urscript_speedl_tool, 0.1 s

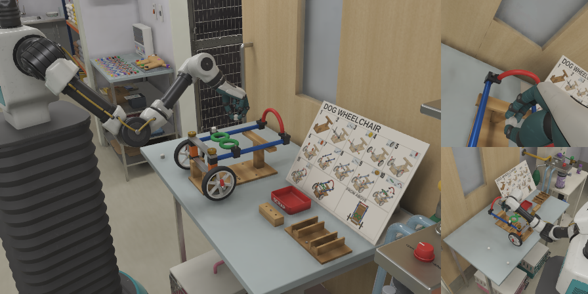R 27 522 1389, 1 100 2, 99 -1 16, 8, tips 15 35 124, 24 57 126, 6 59 125, -10 42 56, -22 42 51. Base. Camera 734, -2 42 91, 100 5 0

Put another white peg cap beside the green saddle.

speedl(in_tool([-0.217, -0.037, 0.024, -0.02, 0.00, 0.36]), a=5)
rq_move(255)
set_thumb([0.000, 0.000, 0.000])
set_index([0.000, 0.000, 0.000])
set_middle([0.000, 0.000, 0.000])
set_ring([0.000, 0.000, 0.000])
set_little([0.000, 0.000, 0.000])
set_base([0.000, 0.000, 0.00])
